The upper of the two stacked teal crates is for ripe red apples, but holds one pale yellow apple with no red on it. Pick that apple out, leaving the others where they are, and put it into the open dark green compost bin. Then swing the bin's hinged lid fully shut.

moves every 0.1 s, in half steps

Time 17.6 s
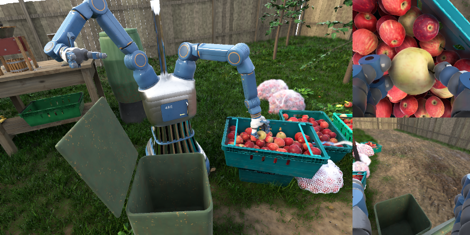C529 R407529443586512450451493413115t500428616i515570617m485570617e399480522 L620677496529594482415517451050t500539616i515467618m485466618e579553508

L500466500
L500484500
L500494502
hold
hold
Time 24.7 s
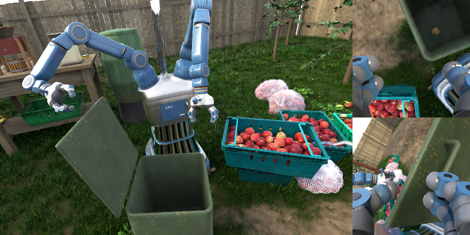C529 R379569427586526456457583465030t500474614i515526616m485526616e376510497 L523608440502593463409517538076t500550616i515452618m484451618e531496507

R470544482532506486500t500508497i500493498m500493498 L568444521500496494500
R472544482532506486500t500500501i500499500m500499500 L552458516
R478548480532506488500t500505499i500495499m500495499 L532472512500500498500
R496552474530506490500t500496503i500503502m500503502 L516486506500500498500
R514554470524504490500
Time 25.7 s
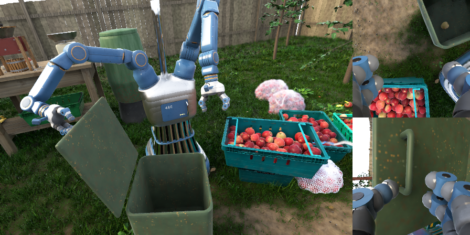C529 R378588417587528460470595501030t500473616i515526618m485526618e373529486 L535598444506593463409520537076t500550616i515452618m484451618e540491516

hold
hold
hold
R516504496
R532508488
R544510484
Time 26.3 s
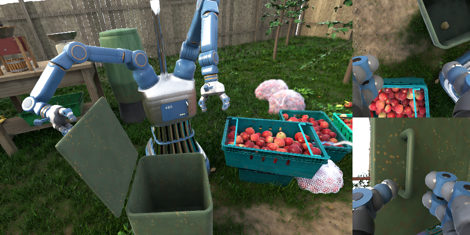C529 R381589416587528460470595501031t500473616i515526618m485526618e375528485 L535598444506593463409520537076t500550616i515452618m484451618e540491516

R546512484500500502500t500504500i500497500m500497500
R542512484t500506500i500495500m500495500
R536510484i500494500m500494500
R530510486t500506500i500494500m500494500
R526508490t500506500i500494500m500494500
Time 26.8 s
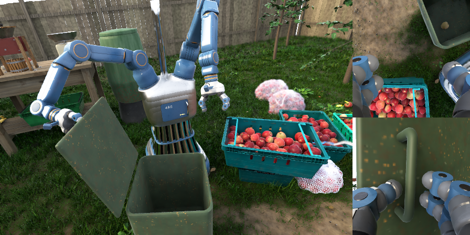C529 R392592411587529460469595501021t500478616i515521618m485521618e378527482 L535598444506593463409520537076t500550616i515452618m484451618e540491516

R516504494t500506500i500494500m500494500
Rt500506499i500494499m500494499
R502500500t500500499i500493500m500493500
Ri500493502m500493502
Rm500493502
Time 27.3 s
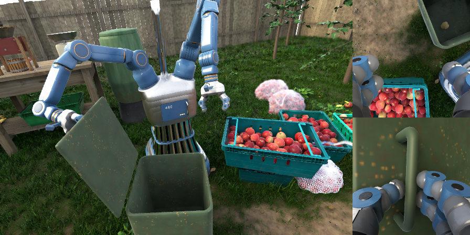C529 R394593411587529460469595501011t500481616i515515619m485514619e379527481 L535598444506593463409520537076t500550616i515452618m484451618e540491516

Ri500500498m500492500
R502498500
R514494500500500504500t500503499i500495498m500497498
R530488500500500508500t500508496i500491497m500495496
R554478500500500514500t500512494i500488496m500492494
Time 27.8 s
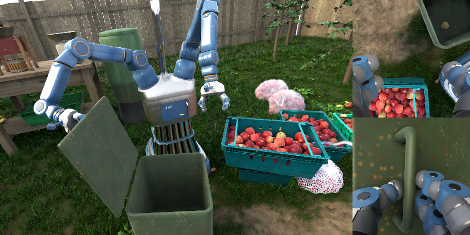C529 R397592410586531460467594501008t500481616i515513619m485509620e380524482 L535598444506593463409520537076t500550616i515452618m484451618e540491516

R576474499500500520500i500488495m500492495
R594474499500498524500
R602476499500498524500t500510494i500488494
R606484497500498524500
R606490497500500522500
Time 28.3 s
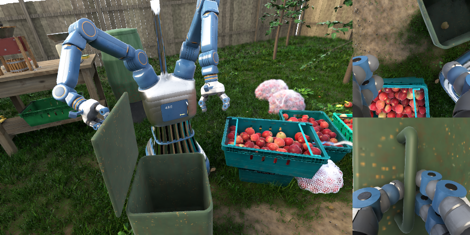C529 R422586410578549461448585501006t500482615i516513620m485508619e393505485 L535598444506593463409520537076t500550616i515452618m484451618e540491516

R606498497500500520500
R606506497500498520500
R604512497500498520500
R604520497500500518500
R602526499500500518500
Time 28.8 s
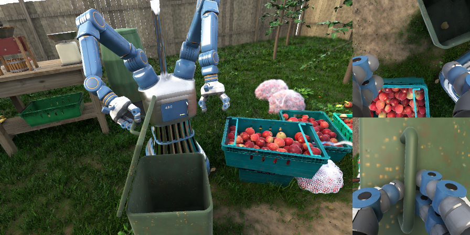C529 R451590409567563461432574502006t500482615i516512620m485508618e405499483 L535598444506593463409520537076t500550616i515452618m484451618e540491516

R598532499498498518500
R596540497498498516500i498488494m501494497
R594546497500500516500
R590554499500500516500
R586560499500498518500i499486493m501495497
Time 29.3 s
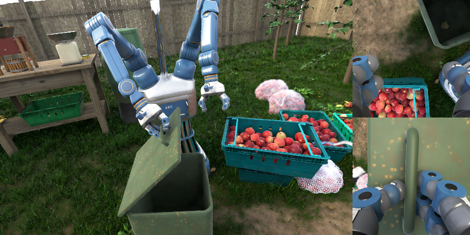C529 R477603408555574461421561502005t500483615i515513621m485508618e417506473 L535598444506593463409520537076t500550616i515452618m484451618e540491516

R578564499500498518500
R572566499500500516500
R560562500498500516500
R550558500498498514500i499485492m500496498 L500498502
R542556500500498514500e546550476
